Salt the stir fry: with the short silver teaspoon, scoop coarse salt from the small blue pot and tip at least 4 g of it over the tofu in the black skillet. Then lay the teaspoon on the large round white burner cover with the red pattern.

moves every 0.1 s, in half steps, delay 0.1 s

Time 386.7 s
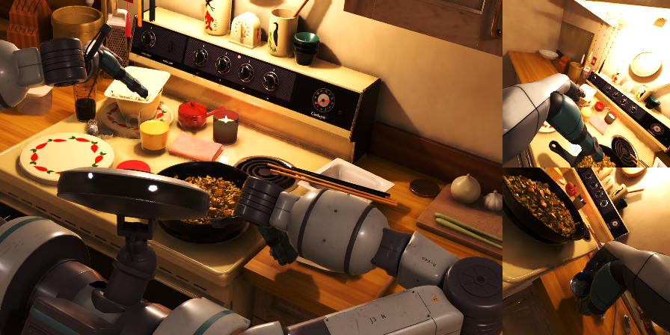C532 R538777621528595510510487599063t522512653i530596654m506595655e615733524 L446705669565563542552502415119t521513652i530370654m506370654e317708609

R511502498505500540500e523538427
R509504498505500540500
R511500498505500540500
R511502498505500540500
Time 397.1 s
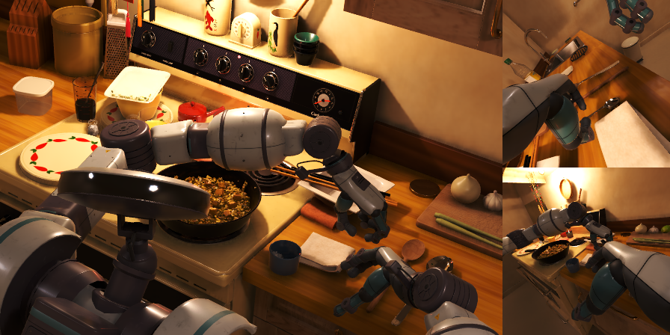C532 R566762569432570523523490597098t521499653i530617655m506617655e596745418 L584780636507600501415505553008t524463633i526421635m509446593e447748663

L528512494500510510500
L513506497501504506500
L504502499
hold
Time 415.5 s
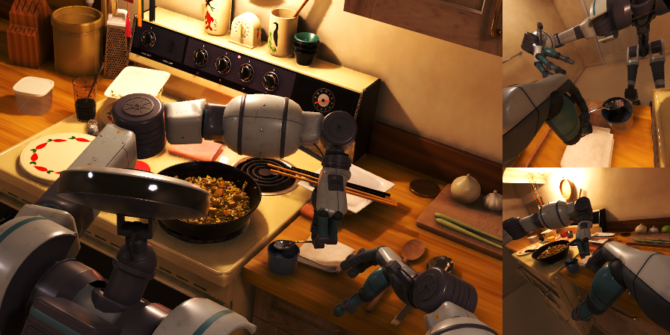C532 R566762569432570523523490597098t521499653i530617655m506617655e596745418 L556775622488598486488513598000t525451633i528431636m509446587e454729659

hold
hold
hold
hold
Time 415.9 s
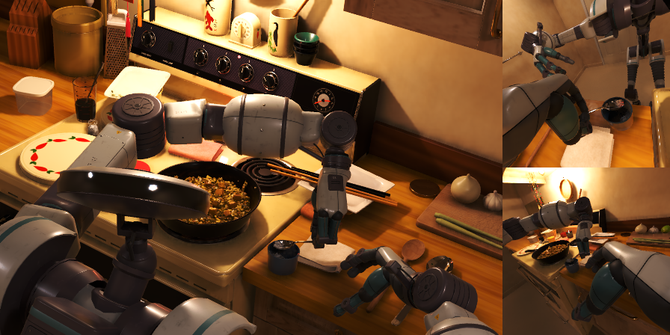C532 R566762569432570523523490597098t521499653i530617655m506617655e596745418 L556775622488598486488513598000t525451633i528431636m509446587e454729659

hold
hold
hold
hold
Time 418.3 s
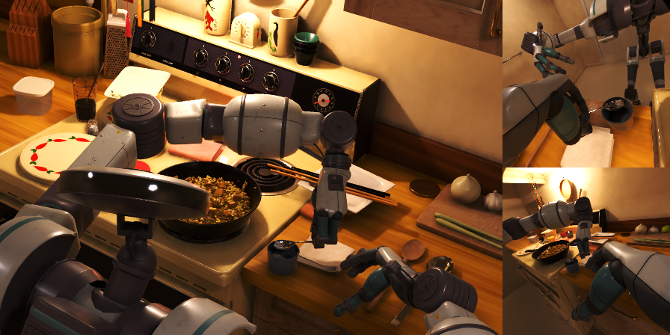C532 R566762569432570523523490597098t521499653i530617655m506617655e596745418 L556775622488598486488513598000t525451633i528431636m509446587e454729659

hold
hold
hold
hold
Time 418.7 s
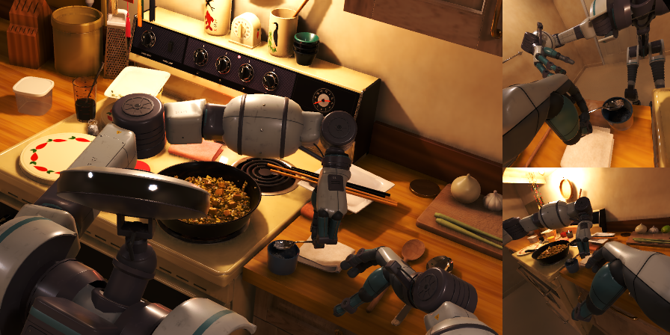C532 R566762569432570523523490597098t521499653i530617655m506617655e596745418 L556775622488598486488513598000t525451633i528431636m509446587e454729659

hold
hold
hold
hold
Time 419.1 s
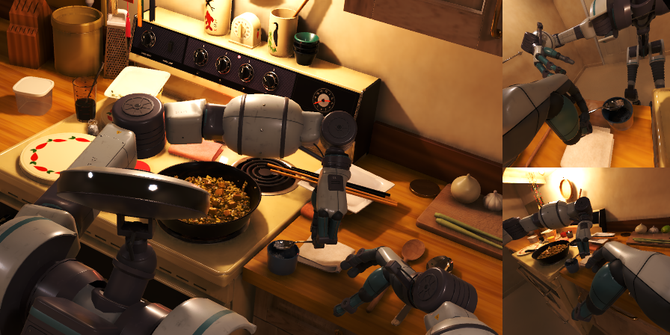C532 R566762569432570523523490597098t521499653i530617655m506617655e596745418 L556775622488598486488513598000t525451633i528431636m509446587e454729659

hold
hold
hold
hold
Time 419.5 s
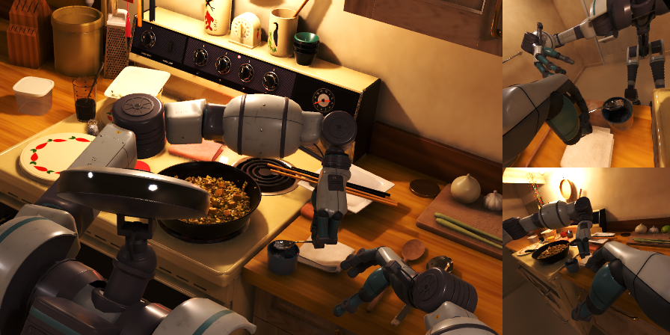C532 R566762569432570523523490597098t521499653i530617655m506617655e596745418 L556775622488598486488513598000t525451633i528431636m509446587e454729659

hold
hold
hold
hold
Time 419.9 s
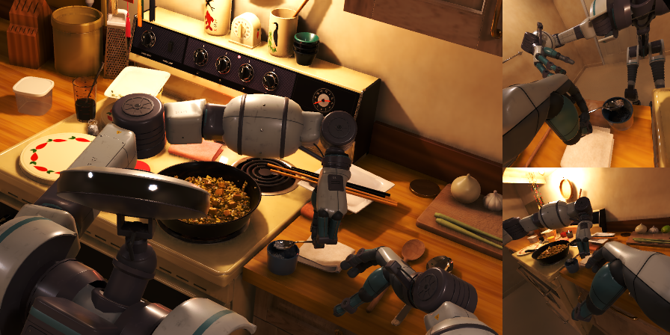C532 R566762569432570523523490597098t521499653i530617655m506617655e596745418 L556775622488598486488513598000t525451633i528431636m509446587e454729659

hold
hold
hold
hold
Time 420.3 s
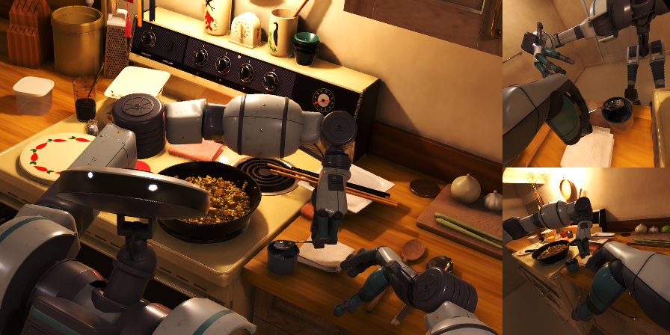C532 R566762569432570523523490597098t521499653i530617655m506617655e596745418 L556775622488598486488513598000t525451633i528431636m509446587e454729659

hold
hold
hold
hold
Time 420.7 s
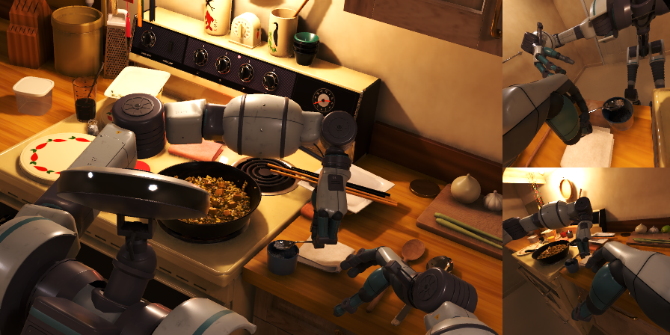C532 R566762569432570523523490597098t521499653i530617655m506617655e596745418 L556775622488598486488513598000t525451633i528431636m509446587e454729659

hold
hold
hold
hold
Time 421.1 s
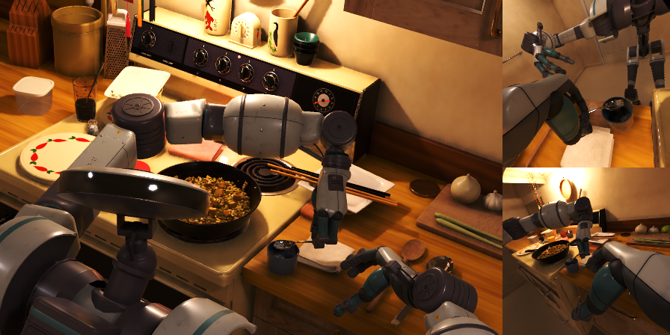C532 R566762569432570523523490597098t521499653i530617655m506617655e596745418 L556775622488598486488513598000t525451633i528431636m509446587e454729659

hold
hold
hold
hold
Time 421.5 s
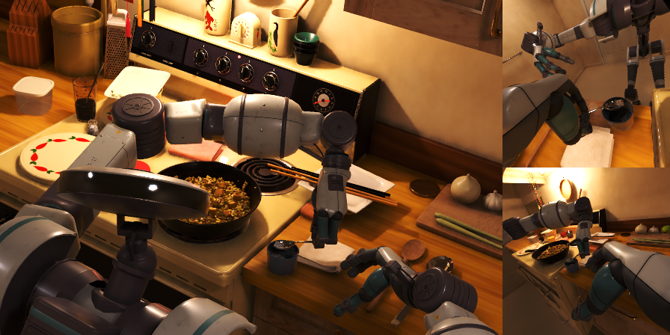C532 R566762569432570523523490597098t521499653i530617655m506617655e596745418 L556775622488598486488513598000t525451633i528431636m509446587e454729659

hold
hold
hold
hold
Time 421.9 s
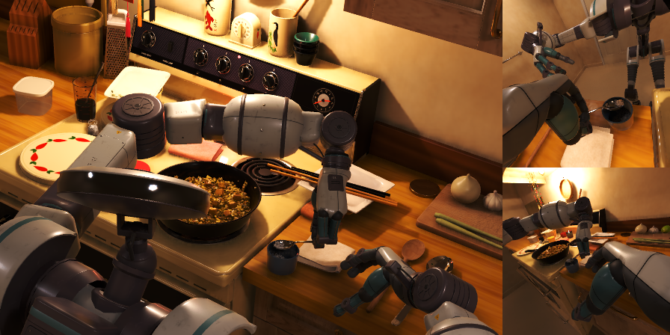C532 R566762569432570523523490597098t521499653i530617655m506617655e596745418 L556775622488598486488513598000t525451633i528431636m509446587e454729659

hold
hold
hold
hold
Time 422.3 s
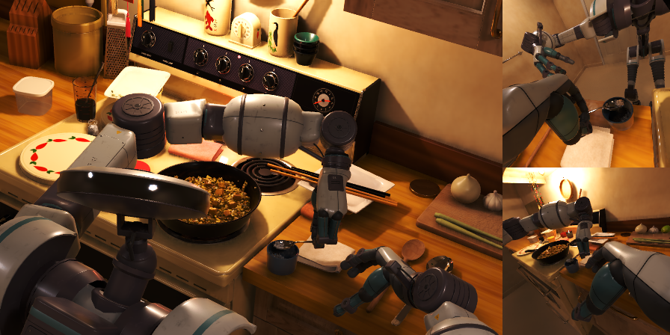C532 R566762569432570523523490597098t521499653i530617655m506617655e596745418 L556775622488598486488513598000t525451633i528431636m509446587e454729659

hold
hold
hold
hold
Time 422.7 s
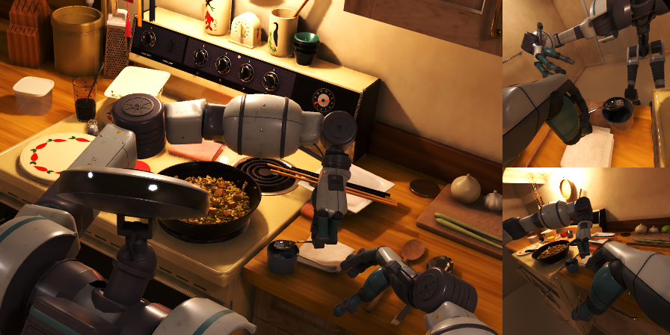C532 R566762569432570523523490597098t521499653i530617655m506617655e596745418 L556775622488598486488513598000t525451633i528431636m509446587e454729659

hold
hold
hold
hold
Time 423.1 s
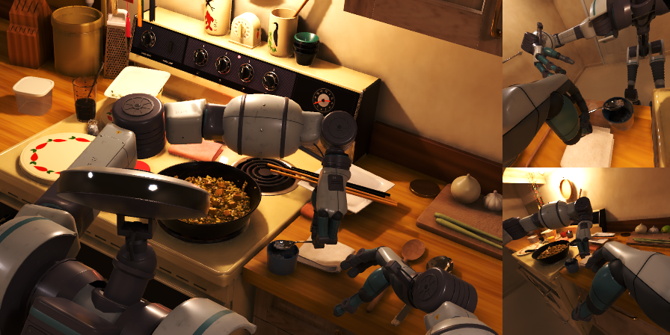C532 R566762569432570523523490597098t521499653i530617655m506617655e596745418 L556775622488598486488513598000t525451633i528431636m509446587e454729659

hold
hold
hold
hold
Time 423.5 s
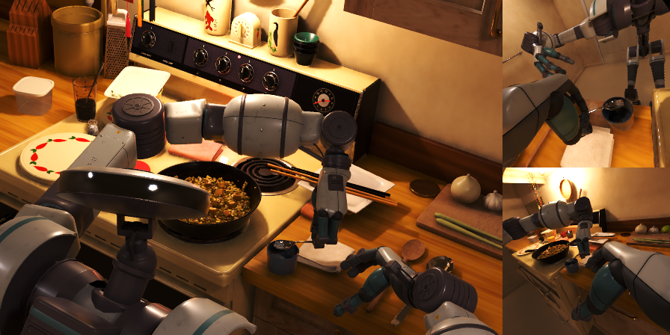C532 R566762569432570523523490597098t521499653i530617655m506617655e596745418 L556775622488598486488513598000t525451633i528431636m509446587e454729659

hold
hold
hold
hold
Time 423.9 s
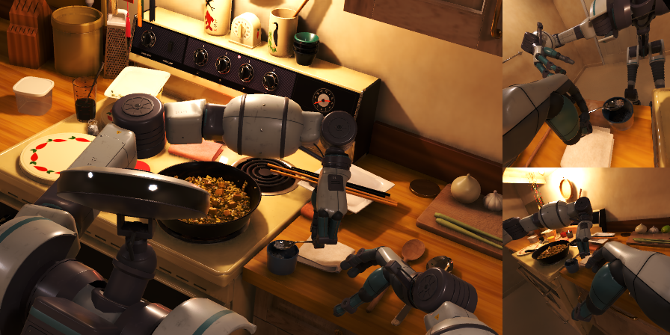C532 R566762569432570523523490597098t521499653i530617655m506617655e596745418 L556775622488598486488513598000t525451633i528431636m509446587e454729659

hold
hold
hold
hold
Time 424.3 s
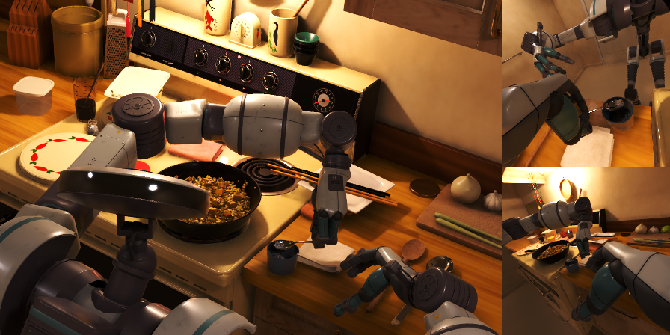C532 R566762569432570523523490597098t521499653i530617655m506617655e596745418 L556775622488598486488513598000t525451633i528431636m509446587e454729659

hold
hold
hold
hold
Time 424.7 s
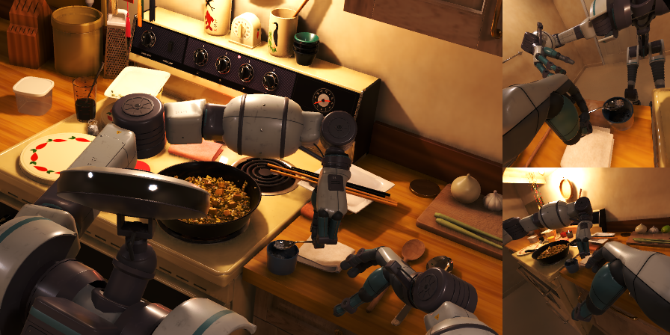C532 R566762569432570523523490597098t521499653i530617655m506617655e596745418 L556775622488598486488513598000t525451633i528431636m509446587e454729659

Lt501496498i500503499m500500501
hold
hold
hold
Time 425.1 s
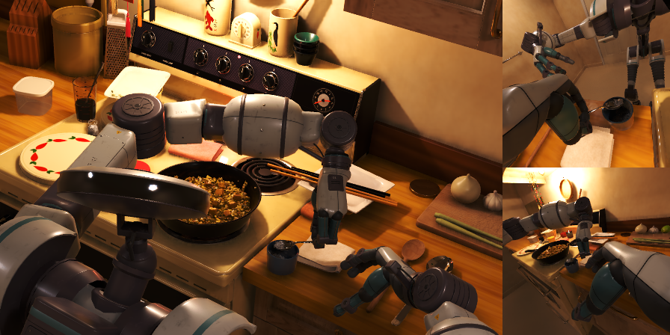C532 R566762569432570523523490597098t521499653i530617655m506617655e596745418 L556775622488598486488513598000t525451633i528431636m509446588e454729659

hold
hold
hold
hold
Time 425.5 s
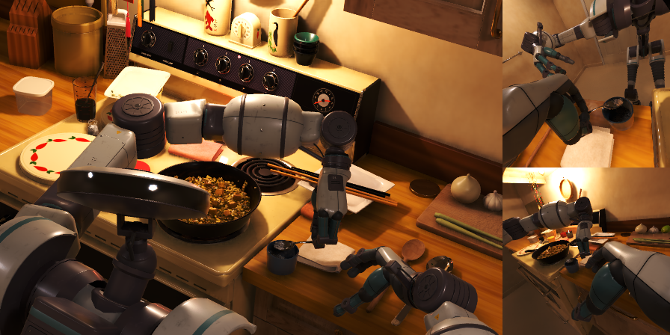C532 R566762569432570523523490597098t521499653i530617655m506617655e596745418 L556775622488598486488513598000t525451633i528431636m509446588e454729659

hold
hold
hold
hold
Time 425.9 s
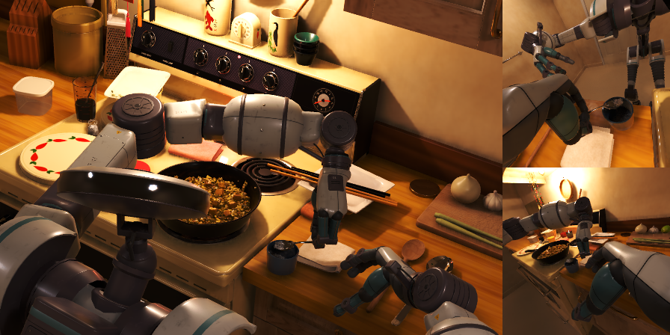C532 R566762569432570523523490597098t521499653i530617655m506617655e596745418 L556775622488598486488513598000t525451633i528431636m509446588e454729659

hold
hold
hold
hold
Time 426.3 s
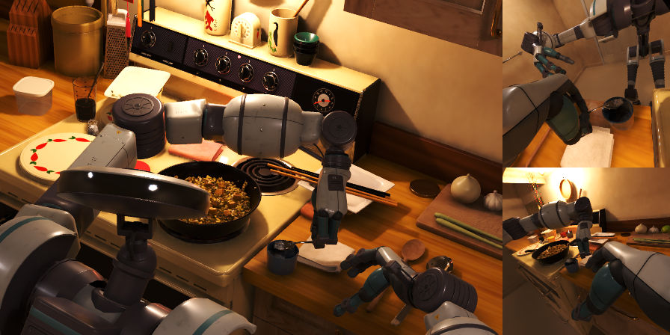C532 R566762569432570523523490597098t521499653i530617655m506617655e596745418 L556775622488598486488513598000t525451633i528431636m509446588e454729659

hold
hold
hold
hold
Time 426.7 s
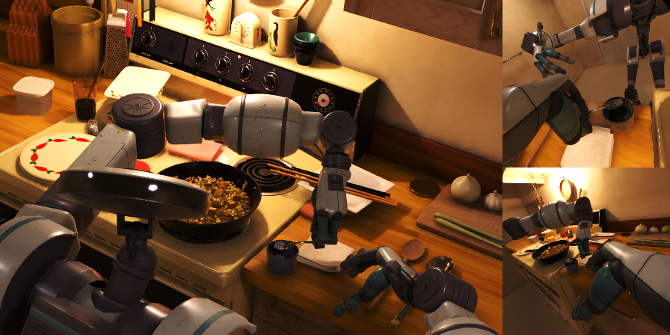C532 R566762569432570523523490597098t521499653i530617655m506617655e596745418 L556775622488598486488513598000t525451633i528431636m509446588e454729659

hold
hold
hold
hold
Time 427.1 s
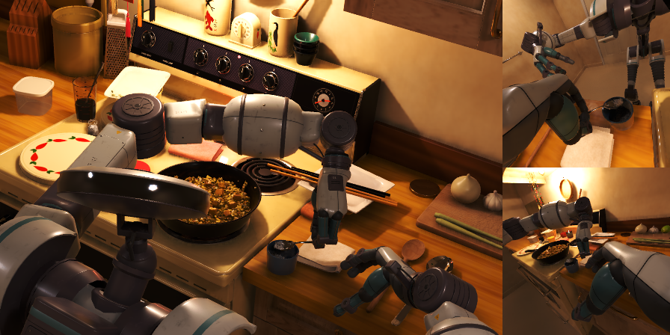C532 R566762569432570523523490597098t521499653i530617655m506617655e596745418 L556775622488598486488513598000t525451633i528431636m509446588e454729659

hold
hold
hold
hold
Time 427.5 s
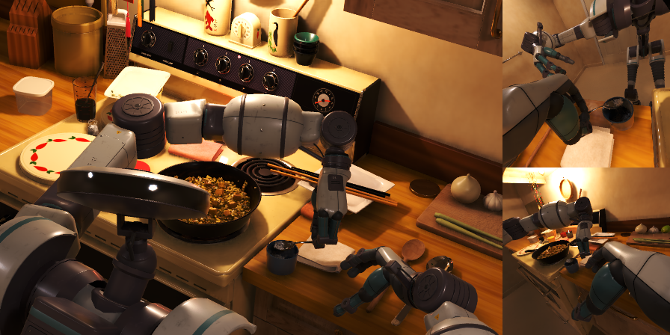C532 R566762569432570523523490597098t521499653i530617655m506617655e596745418 L556775622488598486488513598000t525451633i528431636m509446588e454729659

hold
hold
hold
hold
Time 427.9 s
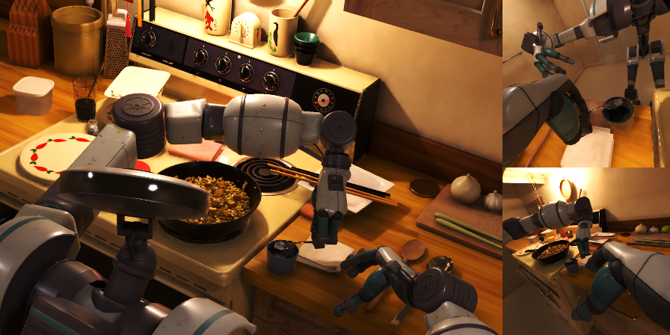C532 R566762569432570523523490597098t521499653i530617655m506617655e596745418 L556775622488598486488513598000t525450633i528431636m509446588e454729659

hold
Lt500497498
hold
hold
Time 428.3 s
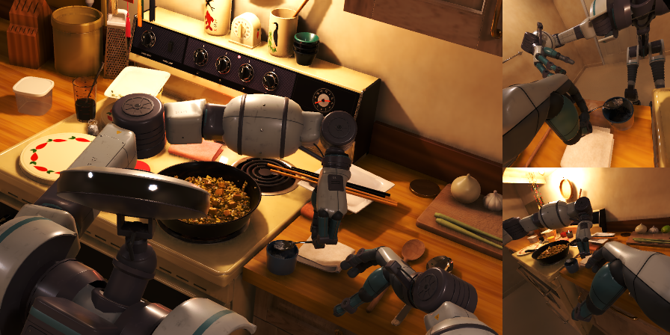C532 R566762569432570523523490597098t521499653i530617655m506617655e596745418 L556775622488598486488513598000t525451633i528431636m509446588e454729659

hold
hold
hold
hold
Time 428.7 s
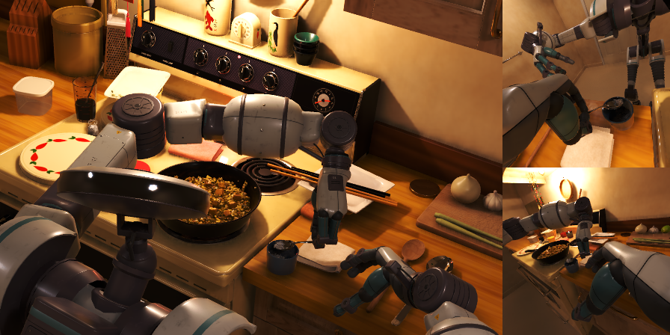C532 R566762569432570523523490597098t521499653i530617655m506617655e596745418 L556775622488598486488513598000t525451633i528431636m509446588e454729659

hold
hold
hold
hold
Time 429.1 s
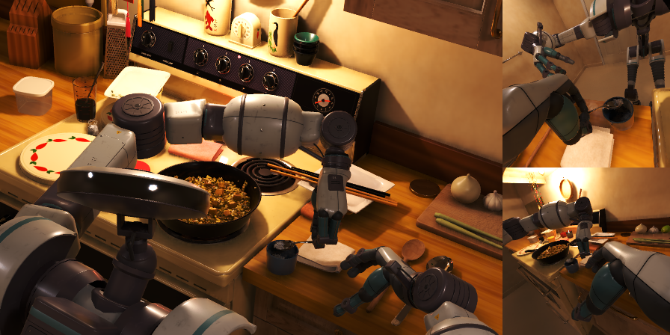C532 R566762569432570523523490597098t521499653i530617655m506617655e596745418 L556775622488598486488513598000t525451633i528431636m509446588e454729659

hold
hold
hold
hold
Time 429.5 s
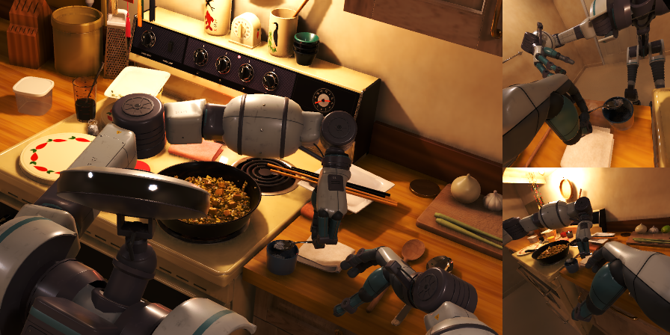C532 R566762569432570523523490597098t521499653i530617655m506617655e596745418 L556775622488598486488513598000t525451633i528431636m509446588e454729659

hold
hold
hold
hold
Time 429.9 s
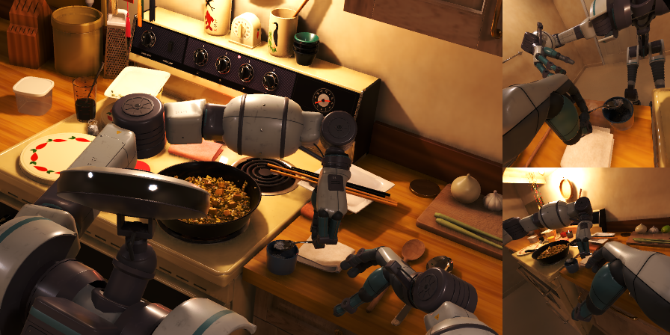C532 R566762569432570523523490597098t521499653i530617655m506617655e596745418 L556775622488598486488513598000t525451633i528431636m509446588e454729659

hold
hold
hold
hold
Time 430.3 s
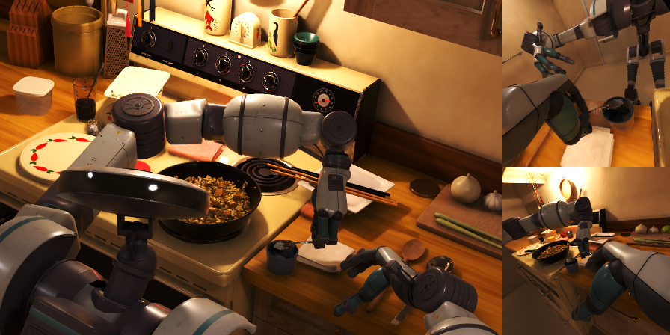C532 R566762569432570523523490597098t521499653i530617655m506617655e596745418 L556775622488598486488513598000t525451633i528431636m509446588e454729659

hold
hold
hold
hold
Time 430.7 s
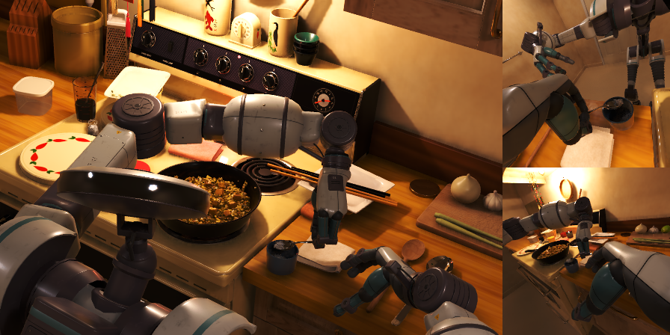C532 R566762569432570523523490597098t521499653i530617655m506617655e596745418 L556775622488598486488513598000t525451633i528431636m509446588e454729659

hold
hold
hold
hold
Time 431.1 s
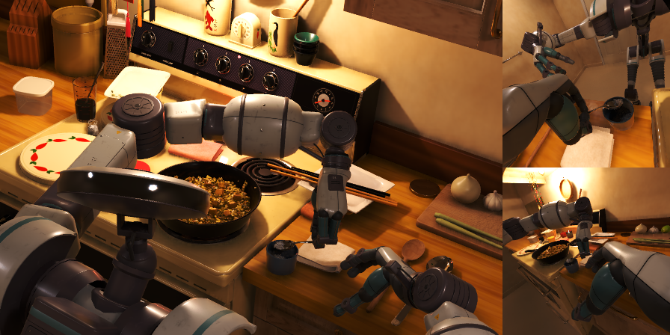C532 R566762569432570523523490597098t521499653i530617655m506617655e596745418 L556775622488598486488513598000t525451633i528431636m509446588e454729659

hold
hold
hold
hold
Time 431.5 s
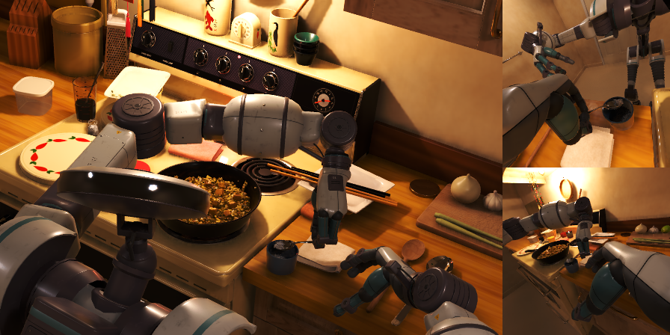C532 R566762569432570523523490597098t521499653i530617655m506617655e596745418 L556775622488598486488513598000t525451633i528431636m509446588e454729659

Lt499498499i500504498
hold
hold
hold
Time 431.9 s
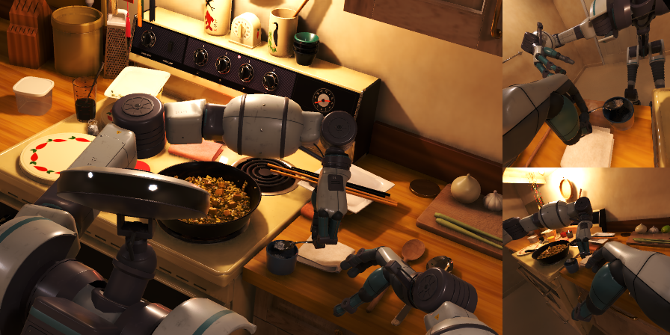C532 R566762569432570523523490597098t521499653i530617655m506617655e596745418 L556775622488598486488513598000t525451633i527431636m509446588e454729659

hold
hold
hold
hold
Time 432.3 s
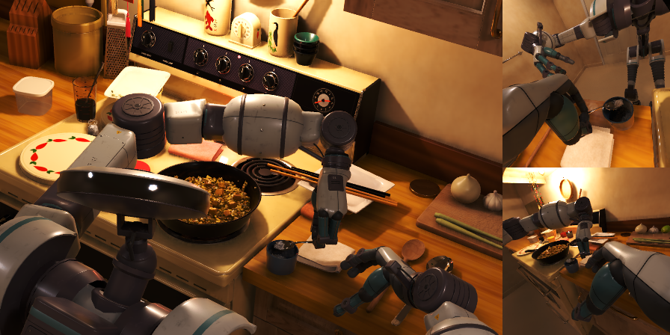C532 R566762569432570523523490597098t521499653i530617655m506617655e596745418 L556775622488598486488513598000t525451633i527431636m509446588e454729659

hold
hold
hold
hold
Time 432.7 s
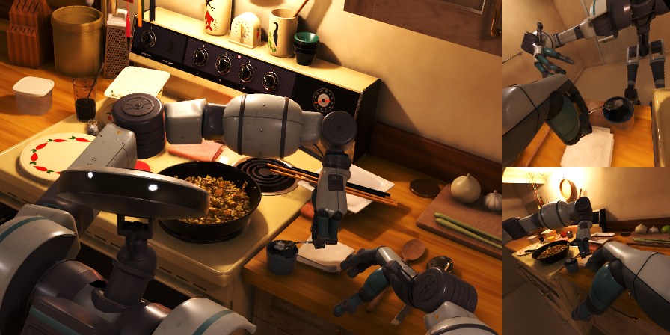C532 R566762569432570523523490597098t521499653i530617655m506617655e596745418 L556775622488598486488513598000t525451633i527431636m509446588e454729659

hold
hold
hold
hold
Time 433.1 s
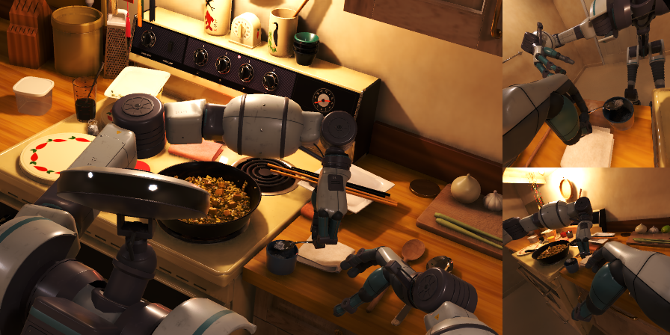C532 R566762569432570523523490597098t521499653i530617655m506617655e596745418 L556775622488598486488513598000t525451633i527431636m509446588e454729659

hold
hold
hold
hold
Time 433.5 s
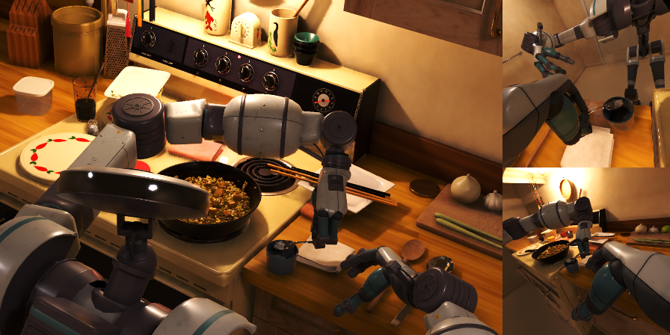C532 R566762569432570523523490597098t521499653i530617655m506617655e596745418 L556775622488598486488513598000t525451633i527431636m509446588e454729659

hold
hold
hold
hold
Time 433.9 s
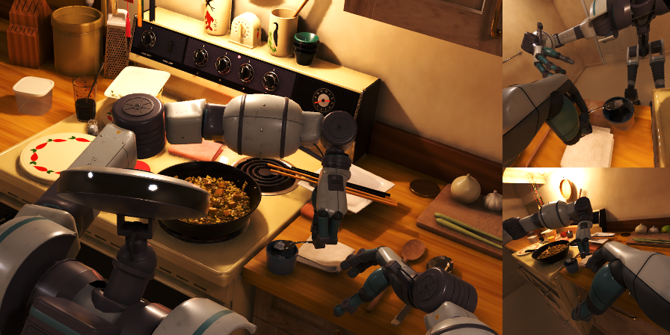C532 R566762569432570523523490597098t521499653i530617655m506617655e596745418 L556775622488598486488513598000t525451633i527431636m509446588e454729659

hold
hold
hold
hold
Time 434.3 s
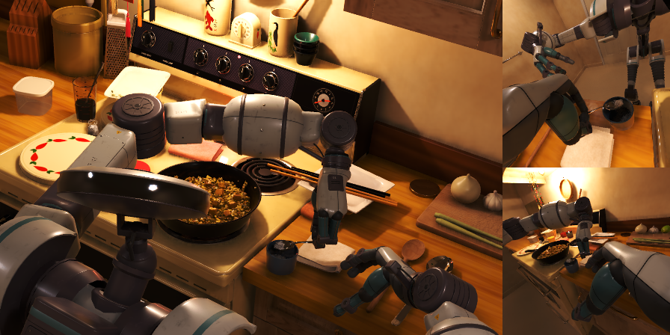C532 R566762569432570523523490597098t521499653i530617655m506617655e596745418 L556775622488598486488513598000t525451633i527431636m509446588e454729659

L495496505e494492501
L487490513502498500500e485486503
L476478525504498501500e476480505
L467470536504496501500e466478507
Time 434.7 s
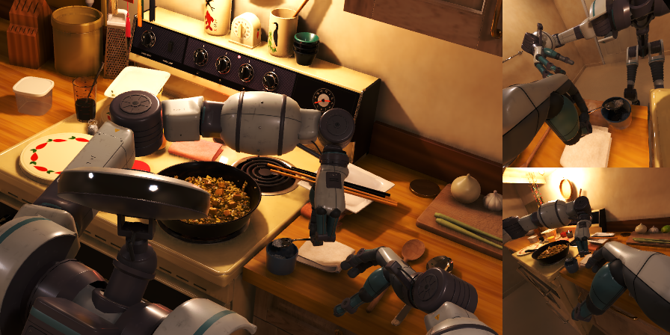C532 R566762569432570523523490597098t521499653i530617655m506617655e596745418 L553772625488598487487511598000t525451633i527431636m509446588e451727659

L456468550504494499500e452480512
L445470561504492499500e439486515
L435478571503490497500e424492518
L429484576503490495500e414498518
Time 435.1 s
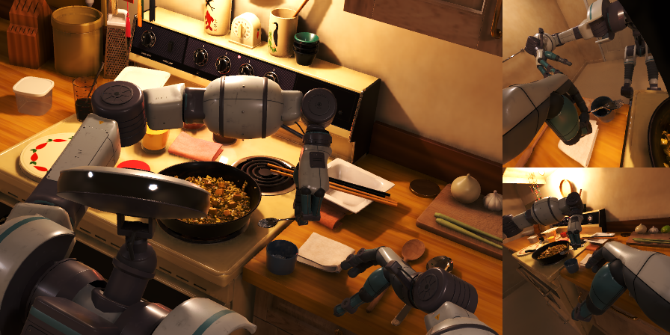C532 R566762568432570523523490597098t521499653i530617655m506617655e596744418 L544767635490599489483509598000t525451633i527431636m509446588e443724661

L426484582502488492500e410502517
L427484580500488492500e409504512
L428486574501488486500e406506509
Re500498500 L434488567500486480500e398516508
